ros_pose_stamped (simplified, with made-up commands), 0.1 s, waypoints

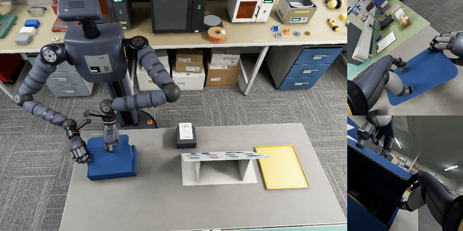R 538 -98 128, 65 37 -67, 64 21 74, 52, tips 13 13 125, 21 80 126, 4 80 125, -13 75 121, -28 76 109. L 497 36 190, -5 -7 -100, -100 -1 5, 55, tips 15 -12 124, 24 -82 126, 7 -82 125, -10 -40 66, -22 -39 59. Base. Camera 1018 316 1186, -55 6 -83, 10 99 0
right_pose: {position: {x: 0.5383, y: -0.0982, z: 0.1280}, orientation: {x: 0.512, y: 0.757, z: 0.364, w: 0.180}}
right_gripper: {position: 0.0521}
right_thumb: {thumb_x: 0.0131, thumb_y: 0.0131, thumb_z: 0.1247}
right_index: {index_x: 0.0213, index_y: 0.0802, index_z: 0.1256}
right_middle: {middle_x: 0.0038, middle_y: 0.0802, middle_z: 0.1249}
right_ring: {ring_x: -0.0125, ring_y: 0.0747, ring_z: 0.1214}
right_little: {little_x: -0.0277, little_y: 0.0764, little_z: 0.1093}
left_pose: {position: {x: 0.4972, y: 0.0357, z: 0.1899}, orientation: {x: 0.709, y: -0.704, z: 0.007, w: 0.040}}
left_gripper: {position: 0.0550}
left_thumb: {thumb_x: 0.0152, thumb_y: -0.0119, thumb_z: 0.1244}
left_index: {index_x: 0.0242, index_y: -0.0818, index_z: 0.1258}
left_middle: {middle_x: 0.0066, middle_y: -0.0820, middle_z: 0.1253}
left_ring: {ring_x: -0.0099, ring_y: -0.0402, ring_z: 0.0657}
left_little: {little_x: -0.0216, little_y: -0.0393, little_z: 0.0593}
base: {forward: 0.0000, left: 0.0000, turn_left: 0.000}

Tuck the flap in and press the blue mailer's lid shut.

right_pose: {position: {x: 0.5385, y: -0.0980, z: 0.1281}, orientation: {x: 0.512, y: 0.757, z: 0.365, w: 0.180}}
right_gripper: {position: 0.0504}
right_thumb: {thumb_x: 0.0150, thumb_y: 0.0132, thumb_z: 0.1247}
right_index: {index_x: 0.0213, index_y: 0.0790, index_z: 0.1255}
right_middle: {middle_x: 0.0039, middle_y: 0.0803, middle_z: 0.1249}
right_ring: {ring_x: -0.0126, ring_y: 0.0750, ring_z: 0.1214}
right_little: {little_x: -0.0276, little_y: 0.0763, little_z: 0.1093}
left_pose: {position: {x: 0.4971, y: 0.0360, z: 0.1889}, orientation: {x: 0.709, y: -0.704, z: 0.009, w: 0.040}}
left_gripper: {position: 0.0551}
left_thumb: {thumb_x: 0.0155, thumb_y: -0.0119, thumb_z: 0.1244}
left_index: {index_x: 0.0242, index_y: -0.0820, index_z: 0.1258}
left_ring: {ring_x: -0.0099, ring_y: -0.0411, ring_z: 0.0649}
left_little: {little_x: -0.0208, little_y: -0.0388, little_z: 0.0593}
